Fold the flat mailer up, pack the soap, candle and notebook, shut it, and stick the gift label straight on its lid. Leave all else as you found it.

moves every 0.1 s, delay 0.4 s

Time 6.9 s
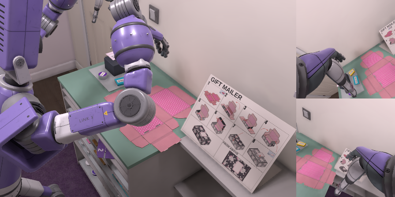C539 R498637477487599505585508552096t515488623i521606624m504606625r487607622e492630400 L455636554500600500418500443096t515512623i521394624m504394625r487393622e388644554

R484523525505522528500e501503506
R485524526504525530500e501503507
R486524526502528533500e501504506
R488524526500532535500e501504508
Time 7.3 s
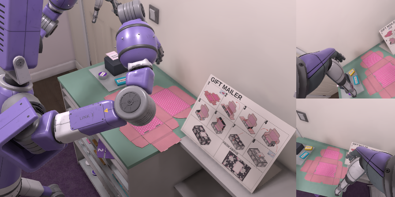C539 R492645486462591518588530537096t515488623i521606624m504606625r487607622e492631402 L455636554500600500418500443096t515512623i521394624m504394625r487393622e388644554

R491523525498535536500e501503509
R494525526495540538500e501505508
R499525524493542539500e501504507
R503527523490545541500e501504509
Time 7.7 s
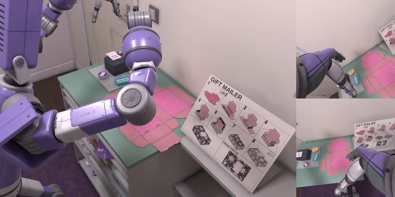C539 R485654498437567540575566509096t515488623i521606624m504606625r487607622e492632406 L455636554500600500418500443096t515512623i521394624m504394625r487393622e388644554

R508527522487547542500e500503508
R512529519485548542500e500503508
R517530516483549542500e500504506
R520531513482549541500e500504507
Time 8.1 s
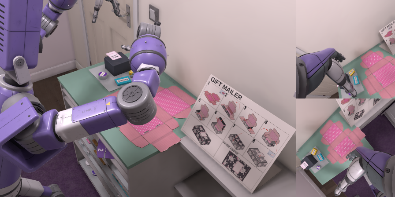C539 R483663509441537572524593473096t515488623i521606624m504606625r487607622e493634409 L455636554500600500418500443096t515512623i521394624m504394625r487393622e388644554

R523532510482549541500e501506507
R526532507482549541500e500504506
R527533503482549541500e500504505
R528532500483547539500e500504505
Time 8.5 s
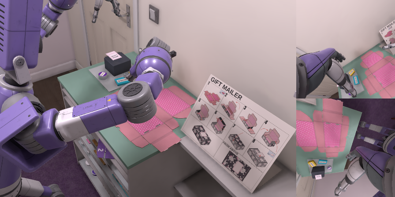C539 R490674518480531593446576463096t515488623i521606624m504606625r487607622e493636412 L455636554500600500418500443096t515512623i521394624m504394625r487393622e388644554

R529530498485546537500e500504504
R530529496486545537500e499503504
R529528494488543535500e500504506
R529524493491541531500e500502505
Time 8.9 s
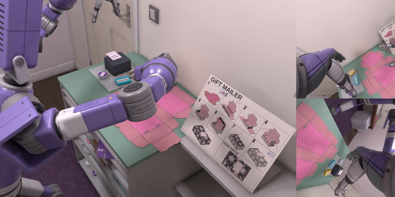C539 R502689520519555581403525506096t515488623i521606624m504606625r487607622e493637415 L455636554500600500418500443096t515512623i521394624m504394625r487393622e388644554

R529523491492539529500
R528519491494536526500
R526518491496534524500
R524514491497530521500
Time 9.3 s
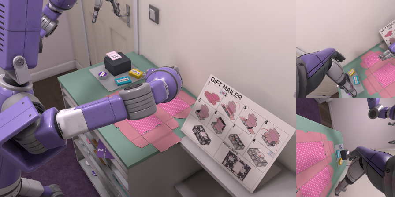C539 R515701517526581552424484563096t515488623i521606624m504606625r487607622e493639417 L455636554500600500418500443096t515512623i521394624m504394625r487393622e388644554

R522512491498527518500
R519510492499523514500
R516508493500519511500
R513506494500515509500
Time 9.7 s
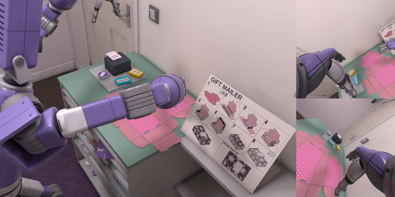C539 R526710513516593534472471592096t515488623i521606624m504606625r487607622e493640418 L456636554500600500418500443096t515512623i521394624m504394625r487393622e388644554

R509504496500510506500
R505502498500506503500
R502501499
hold
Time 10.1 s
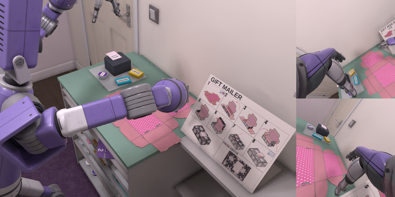C539 R533714509507595530507470595096t515488623i521606624m504606625r487607622e493641419 L455636554500600500418500443096t515512623i521394624m504394625r487393622e388644554

R500500500500500500500
hold
Rt500502501i500498501m500498500r500498500 L500502500t500498501i500502501m500502500r500502500
R500504500t500507501i500493501m500492500r500492500 L503518503500501501500t500493501i500507501m500508500r500508500e488505505
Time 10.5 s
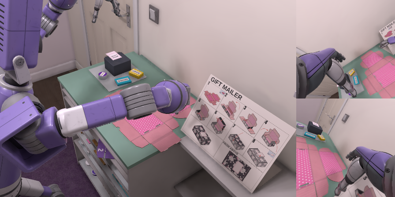C539 R535715508505596529516470594096t515488623i521606624m504606625r487607622e493641419 L455636554500600500418500443096t515512623i521394624m504394625r487393622e388644554

R500509500t500511501i500489501m500488500r500488500 L506537506499502502500t500489501i500511501m500512500r500512500e478509508
R499512500t500512501i500487500m500488500r500488500 L507549508499503502500t500488501i500513500m500512500r500512500e473510509
R500509501500500500500t500512500i500489500m500488500r500488500 L507549507498503501500t500488500i500511500m500512500r500512500e479515507
R500513500t500503500i500499500m500499500r500494500 L507553507498503502500t500497500i500501500m500501500r500506500e487521505
R501512500t500514500i500494501m500496500r500494500e502512499 L507550507499503502500t500486500i500506501m500504500r500506500
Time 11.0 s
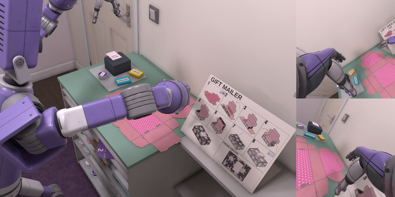C539 R535716508505596529516471594094t515492624i521601625m504602625r488602622e493643419 L456641555499600500418499443094t515508624i521399625m504399625r488398622e384646556

R500512500t500503500i500496500m500496500e502512497 L507551507499503502500t500497500i500504500m500504500
R500513500t500508500i500496500m500497500e502513498 L507550507499503502500t500492500i500504500m500503500
R500509501t501518498i500489499m500493499e501510499 L508549507499502502500t501482498i500511499m500507499
R500513499t500499500i500501500m500499500 L508552507498502502500t500501500i500499500m500501500
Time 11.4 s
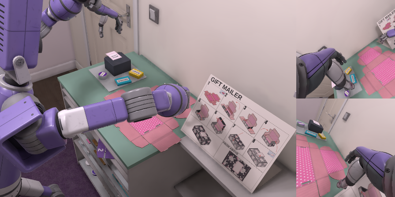C539 R535720509505596529516471594073t515504624i521591626m504591625r488589622e494646419 L459661558496600498415496447072t515496624i521409626m504409625r488411622e377653558

R500511500i500501500m500499500 L508550507499503502500i500499500m500501500
R500512500 L507550507499503502500
R500511500 L507551507499503502500
R500512500 L507550507499503501500
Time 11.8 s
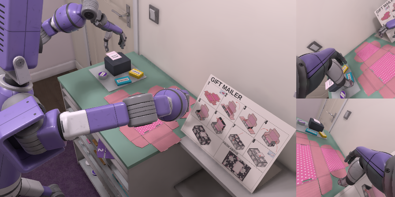C539 R535725509505596529516471594051t516518624i521581625m504585625r488586622e494651419 L462682561493600497414492450050t516482624i521419625m504415625r488414622e375662558

R500512500 L506550506499503501500t500501500
R500512500t500499500 L506551506499502501500
R500511500 L506551506499502502500
R500511500 L506551506499502502500
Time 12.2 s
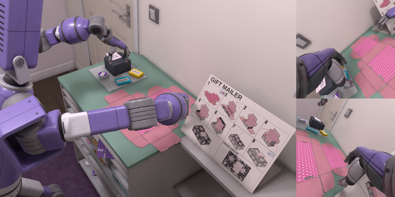C539 R535730509505596529516471594062t515509625i521585626m504586625r488586622e495655419 L465703564490599495412489454061t515491625i521415626m504414625r488414622e375671557

R500511500 L505547505500502501500
R500511500 L504545504500502501500
R499507500 L503532503
R499503501 L502516501
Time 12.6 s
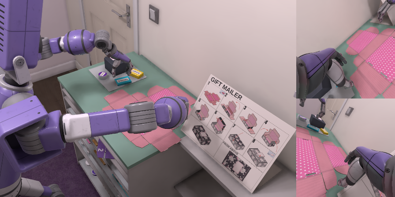C539 R535735509505596529516471594062t515508625i521585626m504586625r488586622e494659420 L467723566487599494411486458062t515492625i521415626m504414625r488414622e377679555

hold
hold
L500500500
hold
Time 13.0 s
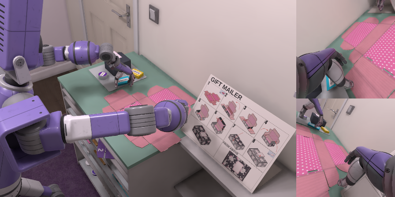C539 R535738509505596529516471594063t515508625i521585626m504586625r488586622e494661420 L469739568485599494410484460062t515492625i521415626m504414625r488414622e379684552

R500501500 L500501500
R500511498 L500510499
R500521497 L500521497
R500523497 L500523497e501506497
R500515500 L500515499
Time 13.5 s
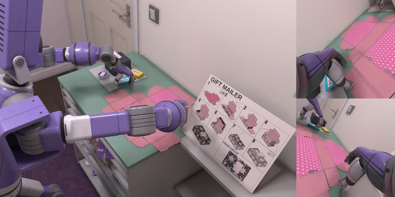C539 R534738509505596529516471594063t515508625i521585626m504586625r488586622e494662420 L469739568486599494410485459062t515492625i521415626m504414625r488414622e379685552

R500511500 L500510501
R500510500 L499510500
R500507499 L500507500
hold
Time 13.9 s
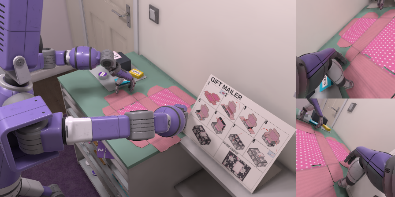C539 R534746508505596529516471594063t515508625i521585626m504586625r488586622e493668421 L469747567486599494410485459062t515492625i521415626m504414625r488414622e380687551

R500507501
Li501498500
hold
Rt500498500 L499505499
